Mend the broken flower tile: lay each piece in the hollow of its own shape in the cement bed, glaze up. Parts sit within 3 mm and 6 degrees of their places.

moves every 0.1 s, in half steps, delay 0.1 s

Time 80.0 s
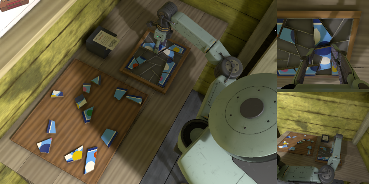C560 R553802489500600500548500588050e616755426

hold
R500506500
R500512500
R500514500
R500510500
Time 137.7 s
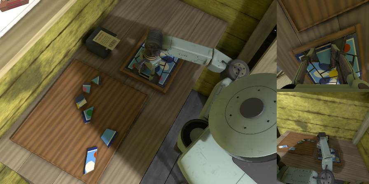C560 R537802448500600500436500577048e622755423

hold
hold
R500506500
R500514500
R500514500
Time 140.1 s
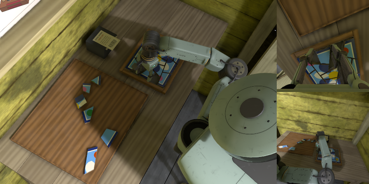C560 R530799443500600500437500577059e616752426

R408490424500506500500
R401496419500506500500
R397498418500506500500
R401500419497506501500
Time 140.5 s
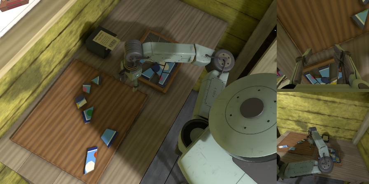C560 R510797427501600501440500580067e596746432

R401500419497506501500
R401502419499506502500
R401502419499506502500
R404506422499506502500
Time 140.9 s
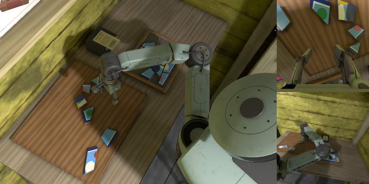C560 R489797409501600500444500583067e572741433

R416512431499506502500
R432516444
R456516465499504502500
R471518480
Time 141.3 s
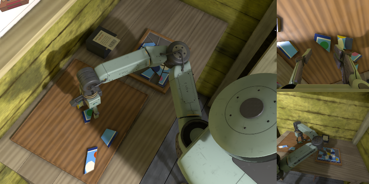C560 R472800395501600500447500585067e554741431

R485518490
R493514495
R498510499
R502506501
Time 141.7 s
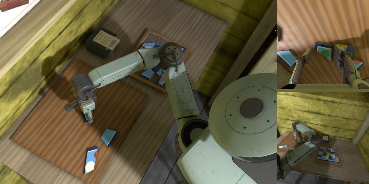C560 R469803393500600500448500585067e552742430

R502506501
hold
hold
hold
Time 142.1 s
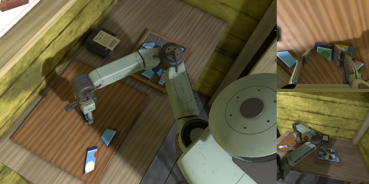C560 R469804393500600500448500585067e552743431

R500506500
R500514500
R500514500
R500510500
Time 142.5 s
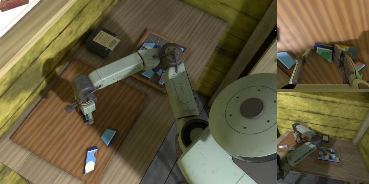C560 R469806393500600500448500585067e552744431

R500508500
R500506500
hold
hold
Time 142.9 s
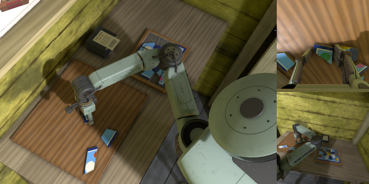C560 R469807393500600500448500585067e552744431

R500500500500500500487
hold
hold
hold
hold
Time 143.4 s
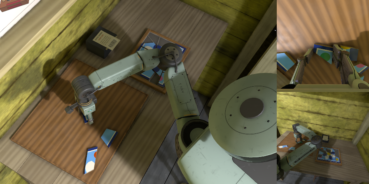C560 R469807393500600500448500585059e552744431

hold
hold
hold
R500492500
R502484501
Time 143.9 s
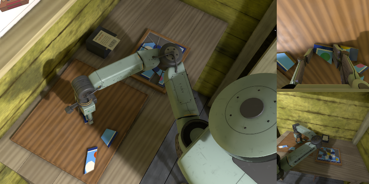C560 R469807393500600500448500585059e552744431

R505472509500506500500
R513466520500512500500
R531464547500528500500
R549470576501544498500
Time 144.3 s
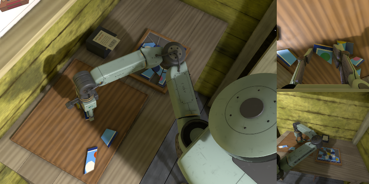C560 R473800398500600500457500590059e557740431

R564478597500556500500
R574486610500566500500
R577494613501568498500
R576498615501568498500
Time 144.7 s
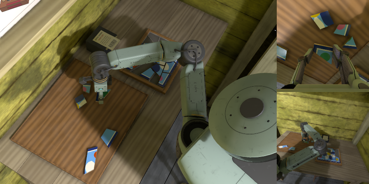C560 R488797421500600499502501600059e578738432

R575500614501566498500
R575500612501566498500
R575500612503566499500
R575500612502566501500
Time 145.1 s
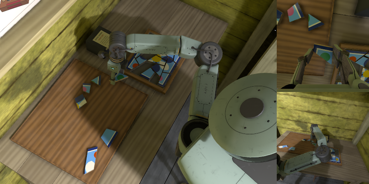C560 R504797445500600499550500587059e593737430

R573498612500566500500
R573500612501566498500
R573500614503566499500
R575500614503566499500
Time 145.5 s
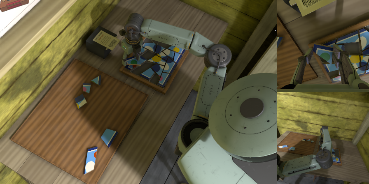C560 R520797470500600499586501552059e600737428

R575500612503566499500
R576500615501568498500
R573502614500566500500
R567504607503562499500
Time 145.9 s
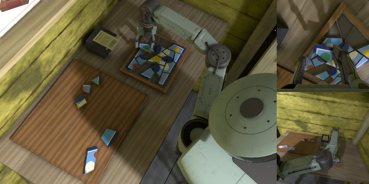C560 R537797494500600499600501505059e599740429

R555508587503552499500
R540512561503536499500
R523514539503522499500
R514514525503514499500
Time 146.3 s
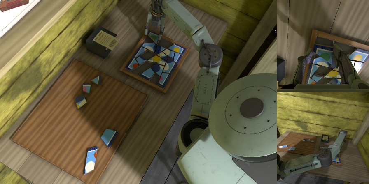C560 R546799509500600500597500474059e593744432

R504512512
R500510504500502500500
R500508500
R500506500
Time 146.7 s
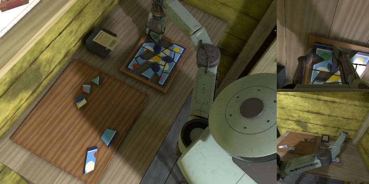C560 R547801511500600500596500471059e593745433

hold
hold
hold
R499506497
R499514497
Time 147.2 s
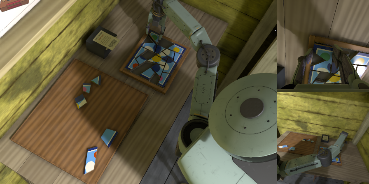C560 R547802511500600500596500472059e593745433

R500514500
R500510500
R500506500
R500506500
